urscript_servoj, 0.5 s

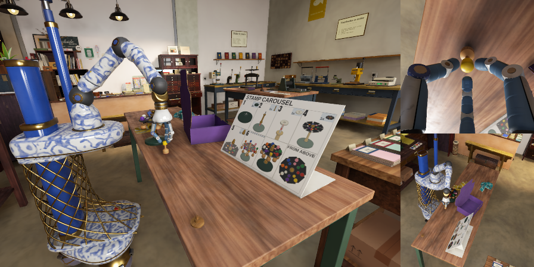R joints 1 42 -42 101 35 51 -69, 465 -247 892, 0 -1 -100, 98 19 0, 27, tips 0 -22 146, 18 11 146, -19 11 146. Torso joints 532. Base. Camera 465 -1096 1191, 19 93 -32, 98 -22 -4
servoj([0.0136, 0.7323, -0.7290, 1.7600, 0.6072, 0.8845, -1.2052])
rq_move(206)
set_thumb([0.000, -0.022, 0.146])
set_index([0.018, 0.011, 0.146])
set_middle([-0.019, 0.011, 0.146])
set_torso([0.532])
set_base([0.000, 0.000, 0.0000])

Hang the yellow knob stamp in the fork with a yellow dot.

servoj([0.0222, 0.7454, -0.7155, 1.7648, 0.6184, 0.8646, -1.2124])
rq_move(213)
set_thumb([0.000, -0.018, 0.147])
set_index([0.017, 0.010, 0.147])
set_middle([-0.016, 0.009, 0.147])
